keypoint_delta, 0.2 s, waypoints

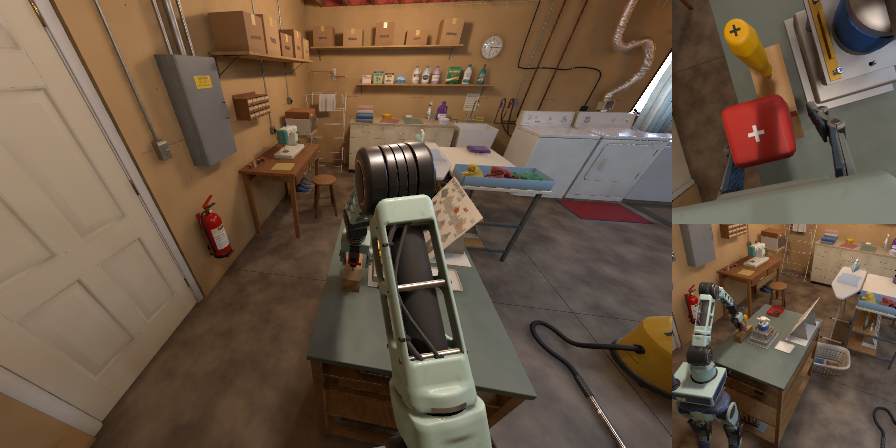R 77 618 642, 6 94 33, 98 0 -19, 78. Base. Camera 741, 0 56 83, 100 0 0

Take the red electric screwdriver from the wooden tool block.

R491486502501499500501499500 B500500500
